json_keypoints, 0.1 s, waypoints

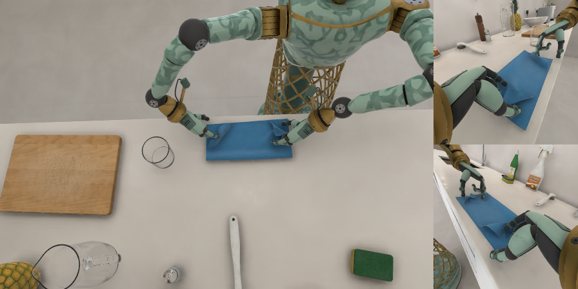R 307 -352 24, -23 48 -85, 87 48 3, 35, tips 12 6 104, 13 72 105, 6 36 62. L 329 -147 20, -33 -53 -78, -85 53 0, 35, tips 13 -6 104, 13 -72 105, 5 -37 62. Camera 654 -245 923, -31 -10 -95, -1 99 -10
{"right": {"points": [334.5, -409.5, 125.9, 282.4, -365.8, 23.3, 330.7, -339.0, 25.0], "thumb": [12.3, 6.3, 104.4], "index": [12.9, 71.8, 105.5], "middle": [5.6, 36.5, 62.1]}, "left": {"points": [369.5, -83.7, 113.6, 306.0, -132.7, 20.1, 352.9, -162.2, 20.1], "thumb": [12.7, -6.3, 104.1], "index": [12.7, -71.7, 105.3], "middle": [5.0, -36.9, 62.3]}}

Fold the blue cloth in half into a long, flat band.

{"right": {"points": [330.4, -410.5, 125.9, 276.2, -368.0, 23.8, 324.9, -341.0, 24.4], "thumb": [12.5, 6.1, 104.1], "index": [12.5, 72.0, 105.4], "middle": [5.5, 36.8, 62.1]}, "left": {"points": [359.4, -78.9, 113.7, 296.0, -127.7, 20.1, 342.8, -157.3, 20.2], "thumb": [13.2, -7.1, 104.2], "index": [12.6, -71.6, 104.9], "middle": [4.7, -37.0, 62.2]}}
